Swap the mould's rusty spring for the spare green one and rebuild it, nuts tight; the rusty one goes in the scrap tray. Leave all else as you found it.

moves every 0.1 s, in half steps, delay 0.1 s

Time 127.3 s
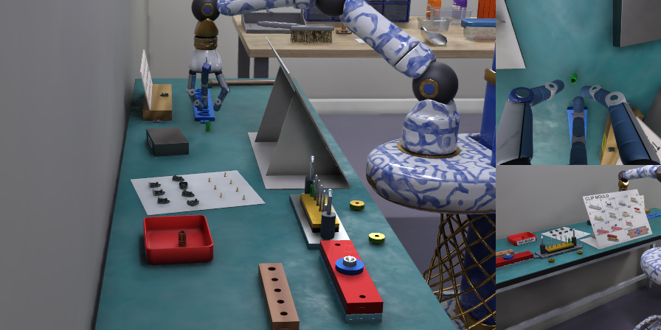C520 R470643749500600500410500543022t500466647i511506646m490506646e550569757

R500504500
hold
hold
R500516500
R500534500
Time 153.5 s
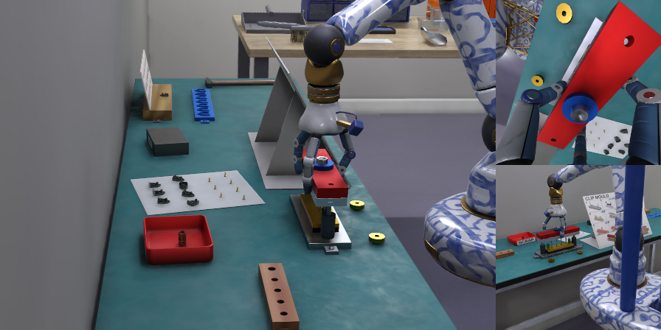C520 R534634602505600499401505489086t500472650i550536646m449536646e595543645

R500504500
R502504501
R502506501
R500492500500500500500
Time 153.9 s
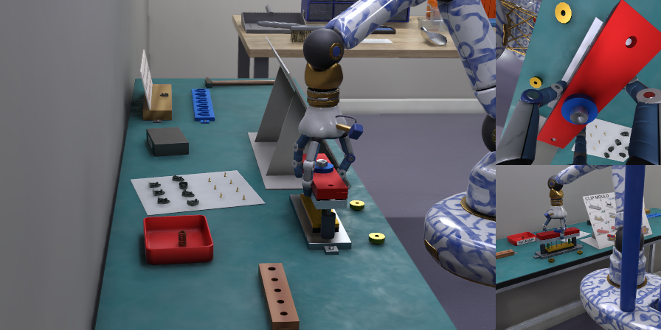C520 R534636601505600498401505489086t500472650i550536646m449536646e594544646

R499488502502500501500
hold
hold
hold
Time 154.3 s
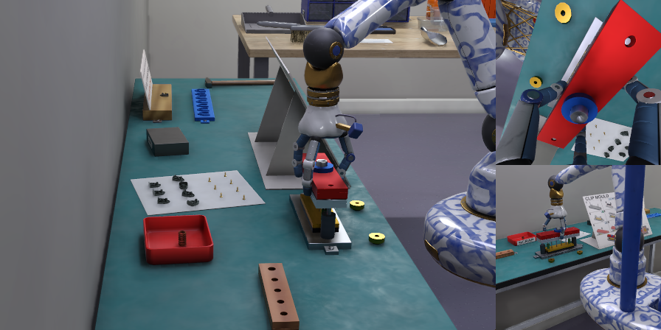C520 R534635602505600498401505489086t500472650i550536646m449536646e594543645

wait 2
R500496500506500500500
R500494500510500501500
R501494498
hold
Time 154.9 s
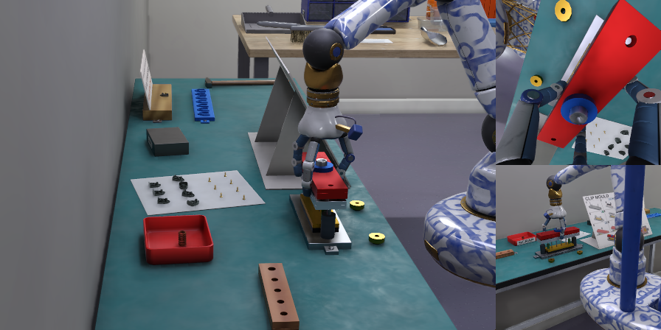C520 R534635601505600502401505490085t500472650i550536646m449536646e593544644

hold
R502494501502502501500
R502496501
R502496501
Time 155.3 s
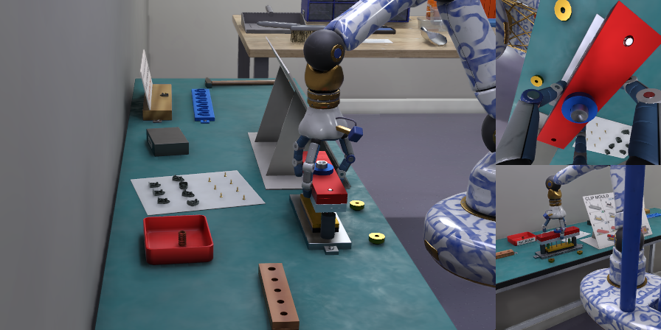C520 R534636601505600503401505490085t500472650i550536646m449536646e593544644

R501496502
hold
hold
R499496502
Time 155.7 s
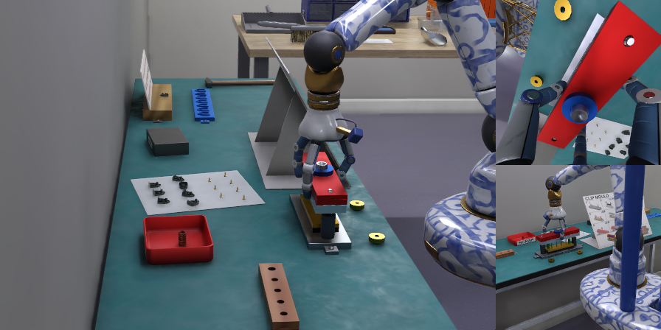C520 R534636602505600503401505490085t500472650i550536646m449536646e593544644

hold
hold
R502494501
hold
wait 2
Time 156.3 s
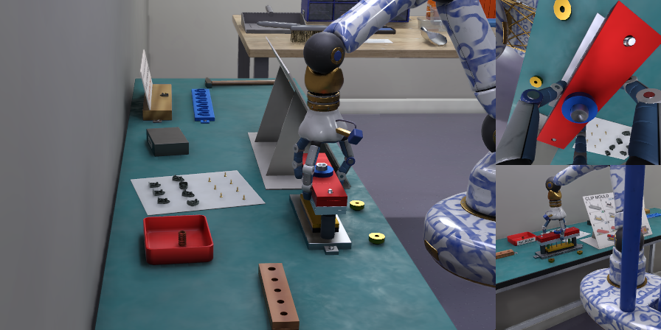C520 R534637602505600503401505490085t500472650i550536646m449536646e593544644

R500494500498500501500
R500496500495500503500
R500498500495500503500
R500500500
R500502500
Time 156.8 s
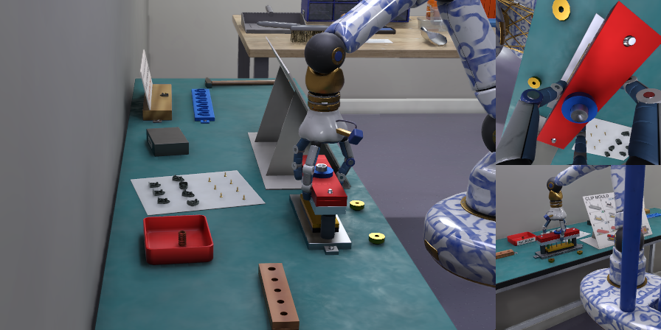C520 R534637601504600500401504490085t500472650i550536646m449536646e593544645

R500502500
R500502500
R500500500
R500494500
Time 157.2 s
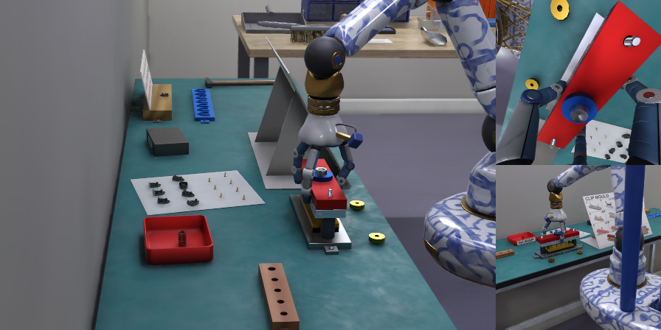C520 R534639601504600500401504490085t500472650i550536646m449536646e593544645

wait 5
Rt500503498i503500500m498500500
Rt500471498i510506501m491505501
R502494501t500473497
Rt500472495i510505500m492504501
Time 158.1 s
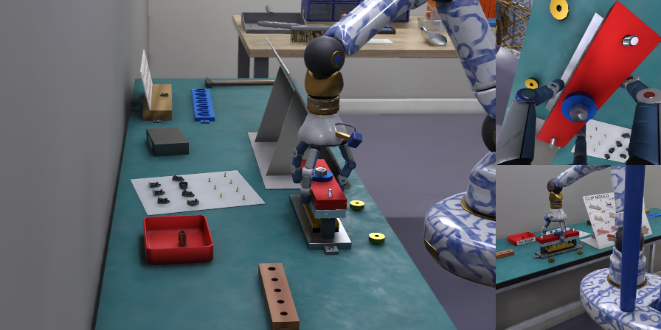C520 R534638601504600500401504490114t500448648i559541647m441540647e593544645

R501506502t500489497i510503499m491503500
R499506502t500503500i508500500m492500500
Rt500510501i505498500m495498500
Rt500510500i501497500
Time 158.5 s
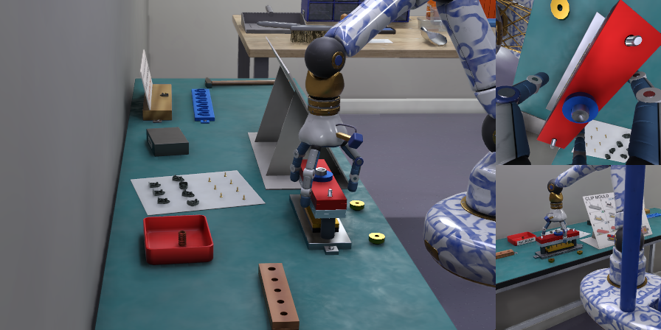C520 R534639602504600500401504490125t500446647i568542646m433541647e593544645

Rm499498500
Rt500503500
Rt500502500
Rm500498500
R500498500
R500486500m499498500
